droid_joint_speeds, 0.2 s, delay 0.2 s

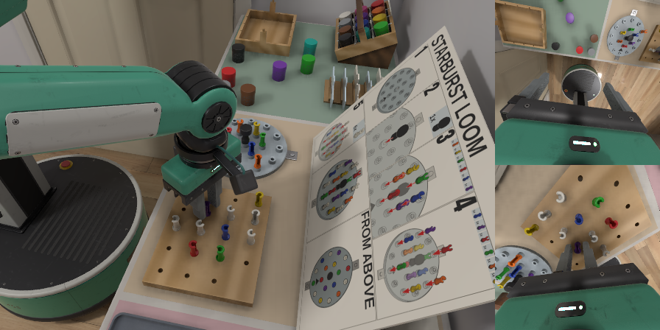R joints 97 39 -114 91 -85 70 78, 636 -233 837, 0 1 -100, -48 -88 -1, 22. L joints 110 37 -87 101 -71 102 -114, 551 155 1119, 0 0 -100, 0 -100 0, 110. Torso joints 576. Camera 756 -556 1302, -12 67 -73, 98 22 4

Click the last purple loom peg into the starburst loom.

[0.00, 0.00, 0.00, 0.00, 0.00, 0.00, 0.00, 0.80, 0.00, 0.00, 0.00, 0.00, 0.00, 0.00, 0.00, 0.00, 0.000]
